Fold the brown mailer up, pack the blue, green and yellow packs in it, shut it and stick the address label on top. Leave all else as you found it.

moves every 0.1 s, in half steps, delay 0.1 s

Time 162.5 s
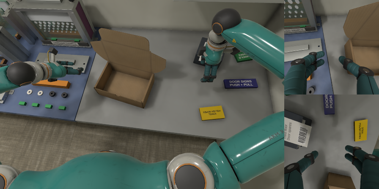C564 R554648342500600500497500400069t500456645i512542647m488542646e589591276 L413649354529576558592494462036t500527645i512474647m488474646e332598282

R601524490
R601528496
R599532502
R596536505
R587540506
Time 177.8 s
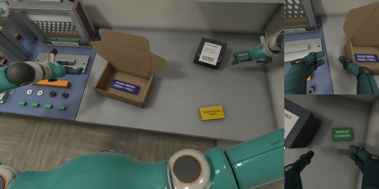C564 R601664365495593536599500514091t500445646i512553647m488554647e592597273 L413649354529576558592494462036t500527645i512474647m488474646e332598282

R518520551507502498500
R518522545
R515516535504500499500
R508510524
R504504512
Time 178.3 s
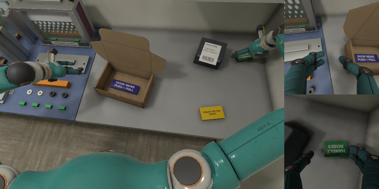C564 R606670378496591540599499514091t500445646i512553647m488554647e588602284 L413649354529576558592494462036t500527645i512474647m488474646e332598282

hold
hold
hold
R502502501498500499500
R503502503
R504502506496500501500
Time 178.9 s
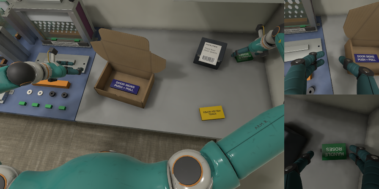C564 R607670378496592539599498514091t500445646i512553647m488554647e588602285 L413649354529576558592494462036t500527645i512474647m488474646e332598282

R506504506494500500500
R508506507494500500500
R508506507496502501500
R506506506496502501500
R503508503
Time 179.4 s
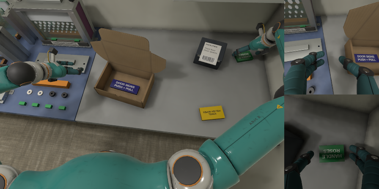C564 R608671380496594535599500513091t500445646i512553647m488554647e585605291 L413649354529576558592494462036t500527645i512474647m488474646e332598282

R501510503
R502510501
R502510501
R500512500
R500512500
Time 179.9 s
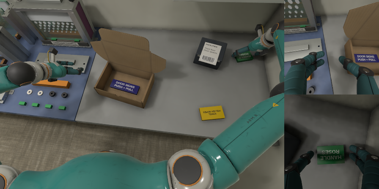C564 R609674380496594534599500513091t500445646i512553647m488554647e584607292 L413649354529576558592494462036t500527645i512474647m488474646e332598282

R500512500
R500510500
R500510500
R500500500
hold
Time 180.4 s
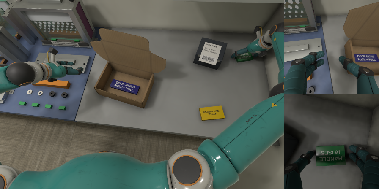C564 R609676380496594534599499513092t500445646i512553647m488554647e584607292 L413649354529576558592494462036t500527645i512474647m488474646e332598282

hold
hold
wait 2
Rt500506500i500497500m500496500
hold
Ri500497500m500496500
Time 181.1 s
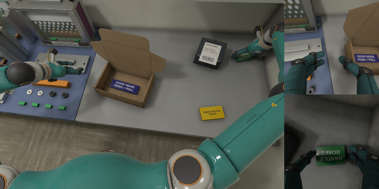C564 R609676380496594534599500513084t500450646i512551647m488552647e584607292 L413649354529576558592494462036t500527645i512474647m488474646e332598282

Ri500496500m500496500
Rm500496500
Ri500496500m500495500
Rt500502500i500496500m500495500
Rt500503500i500496500m500495500
Ri500496500m500495500
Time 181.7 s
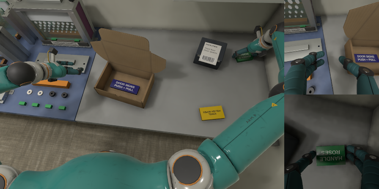C564 R609676380496594534599500513076t500452646i512545647m488545647e584607292 L413649354529576558592494462036t500527645i512474647m488474646e332598282

Rt500503500i500496500m500495500
Rt500503500i500496500m500495500
Rt500498500i500495500m500495500
Ri500500499m500501500
Rt500505500i500497500m500497500
Rt500513499i500493499m500492499
Rt500518498i500488499m500487499
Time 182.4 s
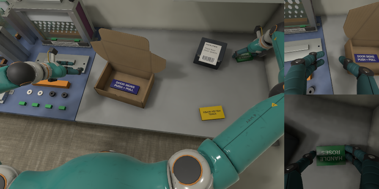C564 R609676380496594534599500513072t500453646i512541647m488543647e584607292 L413649354529576558592494462036t500527645i512474647m488474646e332598282

R500500500
R500498500t500517498i500486498m500485498
R499492497
R497484490502500501500i500489499m500484498
R492474480504500499500i500493499
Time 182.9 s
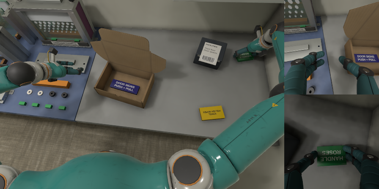C564 R608674379496594535599499513067t500456645i512537646m488542647e585606290 L413649354529576558592494462036t500527645i512474647m488474646e332598282

R484464462506500500500
R475460444
R466456428500500500500
R456456420493500502500
R443456422490502503500
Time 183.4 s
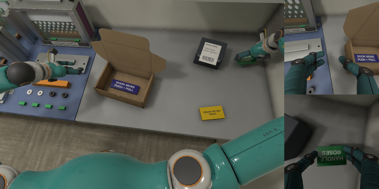C564 R601663363497593536599499513067t500456645i512537646m488542647e592595269 L413649354529576558592494462036t500527645i512474647m488474646e332598282

R430460430486506503500
R415464440482510502500
R405466451482512504500
R402468454480512503500
R399470455480512501500
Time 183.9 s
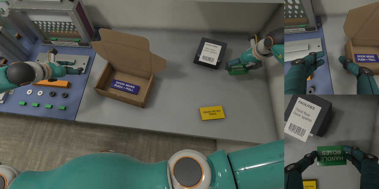C564 R578653346498597523600501503067t500456645i512537646m488542647e593590260 L413649354529576558592494462036t500527645i512474647m488474646e332598282

R395478460487512502500
R392484463491514501500
R391492465494514500500
R391498467494512498500
R388498468496512499500
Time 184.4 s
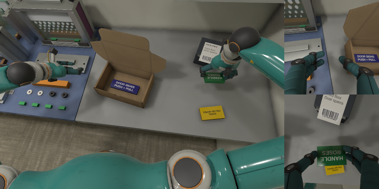C564 R549650335502599515600500491067t500456645i512537646m488542647e592591266 L413649354529576558592494462036t500527645i512474647m488474646e332598282

R390498469498512499500e482504562
R391498467498512499500
R388498468498514499500
R389500473498514499500
R392500482501512498500e435500602
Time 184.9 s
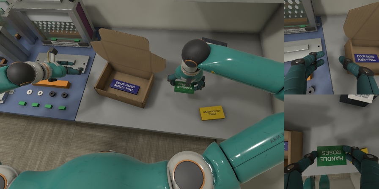C564 R518650326505599514598498479067t500456645i512537646m488542647e584593288 L413649354529576558592495462036t500527645i512474647m488474646e332598282

R394504500503510497500
R394506517507508498500
R395508532511506500500
R395506539513506498500e397504580
R392506540514506497500e392498569
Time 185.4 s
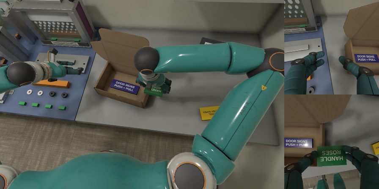C564 R489651332509597521596498471067t500456645i512537646m488542647e558594314 L413649354529576558592495462036t500527645i512474647m488474646e332598282

R397506539514506497500e389498555
R401508539513506498500
R413506535513504500500
R438502524511502500500
R465502515
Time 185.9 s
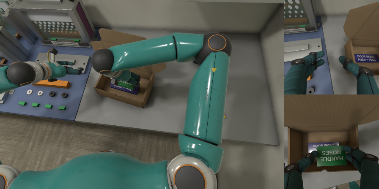C564 R465653340512594531594499467067t500456645i512537646m488542647e532594325 L413649354529576558592494462036t500527645i512474647m488474646e332598282

R485500505
R497500501
hold
hold
R503514503502502501500
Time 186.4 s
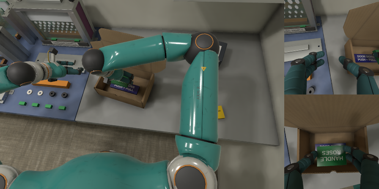C564 R462653342512594532594500466067t500456645i512537646m488542647e530595325 L413649354529576558592494462036t500527645i512474647m488474646e332598282

R505528508
R505546508
R504558506
R503558503
R502550501
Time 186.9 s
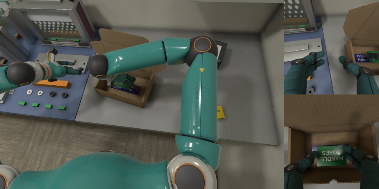C564 R463664344512594533594500465067t500456645i512537646m488542647e531602326 L413649354529576558592494462036t500527645i512474647m488474646e332598282

R500536500
R500524500
R500514500
R500508500
R501506498
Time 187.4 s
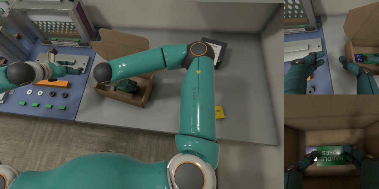C564 R464671344512594533594500465067t500456645i512537646m488542647e530606327 L413649354529576558592494462036t500527645i512474647m488474646e332598282

hold
R500504500
hold
R500500500500500500500
hold
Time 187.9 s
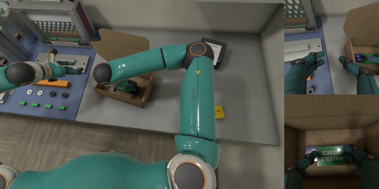C564 R463671344513593533594499466067t500456645i512537645m488542647e530606327 L413649354529576558592494462036t500527645i512474647m488474646e332598282

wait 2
Rt500514498i500494500m500486498 Lt500498500i500502500m500501500
R500502500t500506500i500497501m500494500
R500504500t500499500i500501500m500501500 Lt500492498i500506499m500505499
Rt500498500i500502500m500502500 Lt500499500i500501500m500500501
Rt500497500i500504500m500503500 Lt500494499i500505499m500504500
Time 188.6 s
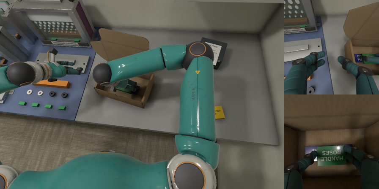C564 R463671344513593533594500466070t500454645i512537645m488545647e530606327 L413649354529576558592494462029t500522645i512478646m488476646e332598282

Rt500496500i500505500m500503500 Lt500502501i500499501m500500501
Rt500494500i500513501m500505500 Lm500501500
Rt500497500i500515501
Ri500513501 Li500499500
Ri500503500
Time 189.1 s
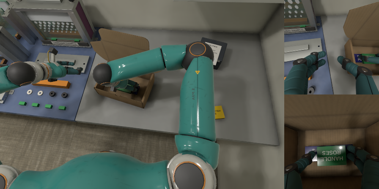C564 R463672344513593533594500466084t500449645i512552646m488549647e530606327 L413649354529576558592494462030t500524645i512477647m488477646e332598282

Ri500498500
L497496501497496497500
L493492502491490490500
R500498500 L488488504483482481500
R500496500 L483482505478476473500
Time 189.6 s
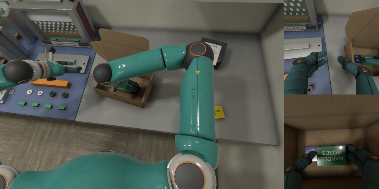C564 R463672344512594533594500465083t500450645i512550646m488549647e530606327 L412647354530578555594485470030t500524645i512477647m488477646e331597281

R500484500 L479478505475472470500
R499468497 L478478507471468468500
R498446495 L478476507468466469500
R499428491498500499500 L478476507466466471500
R511430487497504501500 L478476507465466473500
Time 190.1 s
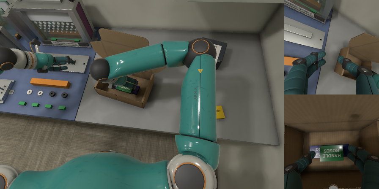C564 R463660342512594533594500466083t500450645i512550646m488550647e531600326 L406641356539582543589454507030t500524645i512477647m488477646e330596278

R530442481496510505500 L476476506467466473500
R556462474495520509500 L479478505466466475500
R580482467492526510500 L479478505464466476500
R594492464490530511500e600492459 L480478508463466478500
R596494463489532513500e606490447 L478478507464466481500
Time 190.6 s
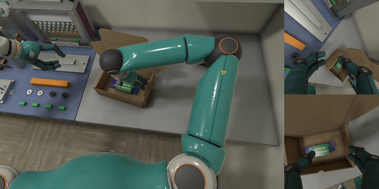C564 R481651335510596525585505448083t500450645i512550646m488550647e550595319 L400635357547584529566445551030t500524645i512477647m488477646e330595279

R597494461490532511500 L478478507464466481500
R599494461490532511500 L478476507462466482500
R596496469488532510500 L478478507461466484500
R596496475488532509500 L478478507460466486500
R597500497488532509500 L476478506458466487500e515490518
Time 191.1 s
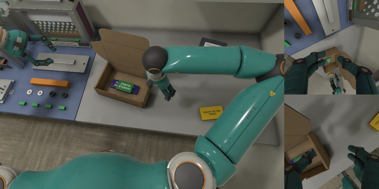C564 R508650325505599514565507424083t500450645i512550646m488550647e577594298 L394628358553583515535462586030t500524645i512477647m488477646e333594283

R594504521488532509500 L478478507459466490500e517488519
R593508538487530506500 L480478508461466490500
R590508545488530504500 L481480506462470493500
R573508539492526504500 L483484505470476494500
R552506527495518502500 L490490503480484497500
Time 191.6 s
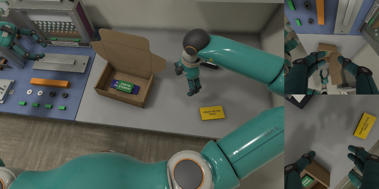C564 R532652334501600502540502409083t500450645i512550646m488550647e587595283 L389623360558581502505494600030t500524645i512477647m488477646e337592288

R525502513497508501500 L494494500490492498500
R509500505 L497498501
hold
hold
hold
B498502493
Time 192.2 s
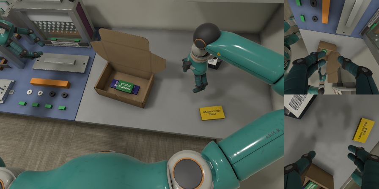C564 R535652336500600501537501407083t500450645i512550646m488550647e587595282 L388622360559581501501498600030t500524645i512477647m488477646e338592288

B494507477
B489513460
B485517447
B483519439
B483519437
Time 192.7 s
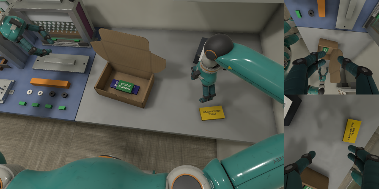C564 R545652316500600501522501402083t500450645i512550646m488550647e588595254 L404622363558581491517498598030t500524645i512477647m488477646e343592301

B484518444
B487514455
B492509470
R501502503 B497504487
hold
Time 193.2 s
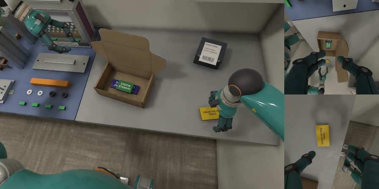C564 R552652296500600501507501400083t500450645i512550646m488550647e586595229 L419622363556581483531498595030t500524645i512477647m488477646e349592311

hold
hold
hold
hold
hold
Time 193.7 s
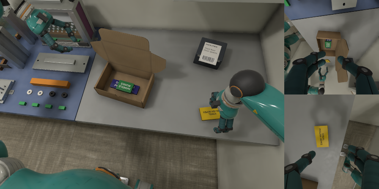C564 R552652297500600501508501400083t500450645i512550646m488550647e586595230 L419622364556581483531498595030t500524645i512477647m488477646e349592311

R507512511
R513526522
R521546535
R527558544498500499500
R522562538
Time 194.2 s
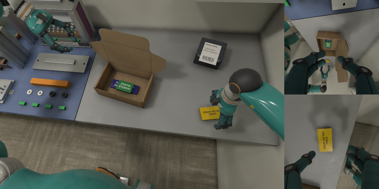C564 R557663305500600499508499400083t500450645i512550646m488550647e585599236 L419622364556581483531498595030t500524645i512477647m488477646e349592311

R515560524
R507546511
R501530503
R500514500
hold
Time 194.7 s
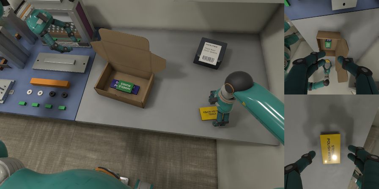C564 R558672307500600500508500400083t500450645i512550646m488550647e585603239 L419622364556581483531498595030t500524645i512477647m488477646e349592311

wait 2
R498502499
R497504501
R497506501
R497508501500502500500
R498510499
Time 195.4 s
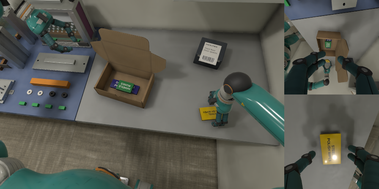C564 R557673308500600500507500400083t500450645i512550646m488550647e585603239 L419622364556581483531498595030t500524645i512477647m488477646e349592311

R498510499
R500510500
R500512500
R500512500
R500510500
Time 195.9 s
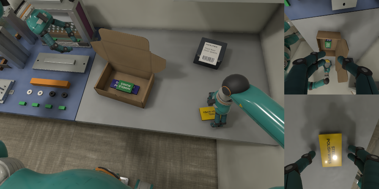C564 R557676308500600500507500400083t500450645i512550646m488550647e585605240 L419622364556581483531498595030t500524645i512477647m488477646e349592311

R500510500
R500510500
R500500500
Rm500499500
hold
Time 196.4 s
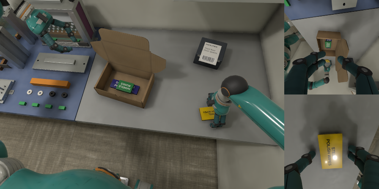C564 R557677308500600500507500400083t500450645i512550646m488550647e585605240 L419622364556581483531498595030t500524645i512477647m488477646e349592311

hold
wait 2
Rt500505500i500495500m500495500
hold
Ri500495500m500495500
Ri500495500m500495500
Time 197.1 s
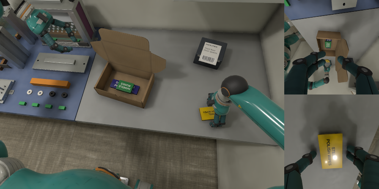C564 R557677308500600500507500400075t500453645i512545646m488545646e585605240 L419622364556581483531498595030t500524645i512477647m488477646e349592311

Rt500502500i500495500m500495500
Rt500502500i500495500m500495500
Rt500503500i500495500m500495500
Rt500505500i500495500m500495500
Rt500505500i500495500m500495500
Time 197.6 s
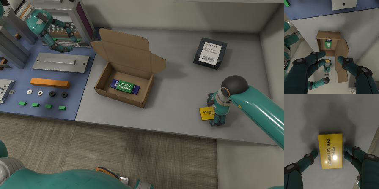C564 R557677308500600500507500400063t500457645i512538646m488538646e585605240 L419622364556581483531498595030t500524645i512477647m488477646e349592311

Rt500505500i500495500m500495500
Rt500505500i500495500m500495500
Rt500505500i500495500m500495500
Rt500505500i500495500m500495500
Rt500500501i500495500m500500501
Rt500504500i500498500m500497500
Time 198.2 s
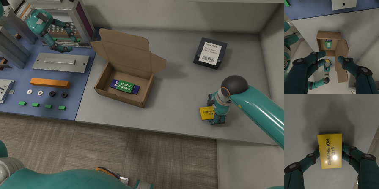C564 R557677308500600500507500400052t500463646i512532647m488532647e585605240 L419622364556581483531498595030t500524645i512477647m488477646e349592311

Rt500511498i500494499m500493499
Rt500517496i500490497m500489497
Ri500489497m500488497
Rt500517496i500487497m500487497
R500498500t500516497
R500494500
R500480500
R497468501
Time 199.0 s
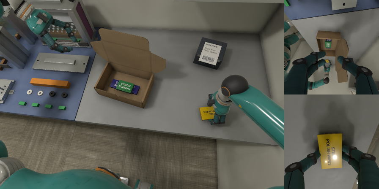C564 R557674308500600500507500400051t500464645i512532646m488532646e585604239 L419622364556581483531498595030t500524645i512477647m488477646e349592311

R490458503
R480450508500502500500
R454452515500506500500
R429460521498510499500
R410464527500512500500
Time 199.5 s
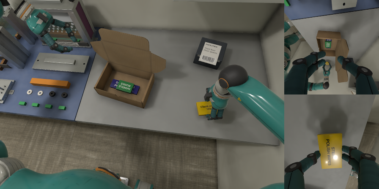C564 R545662311501600500501500400051t500464645i512532646m488532646e583602245 L419622364556581483531498595030t500524645i512477647m488477646e349592311

R397466531500512500500e468494571
R396468530500512500500
R396468530500514500500
R395470532499514502500
R394472534499514502500
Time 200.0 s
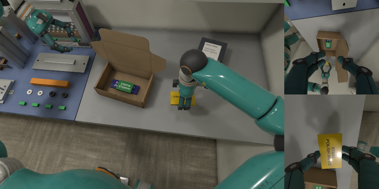C564 R519654319500600500490500401051t500464645i512532646m488532646e571601266 L419622364556581483531498595030t500524645i512477647m488477646e349592311

R395480537500514500500e432490576
R397490539500512500500e426490571
R397500544500512500500
R396504547502514501500
R398508548502514501500
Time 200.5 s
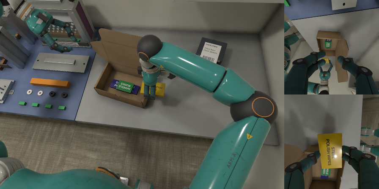C564 R487652331500600499476499403051t500464645i512532646m488532646e549600286 L419622364556581483531498595030t500524645i512477647m488477646e349592311

R399508549502512501500
R403508546502512501500
R413508541502512501500
R435506532502508501500
R461504520502506501500
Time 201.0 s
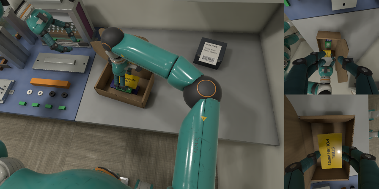C564 R464654342500600499466499406051t500464645i512532646m488532646e524601296 L419622364556581483531498595030t500524645i512477647m488477646e349592311

R482502508
hold
hold
R500502500
R501516504
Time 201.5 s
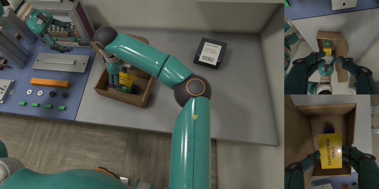C564 R463654342500600500465500406051t500464645i512532646m488532646e522602297 L419622364556581483531498595030t500524645i512477647m488477646e349592311

R500532506
R500548506
R500558506501500498500
R501548503
R500532500500500500500
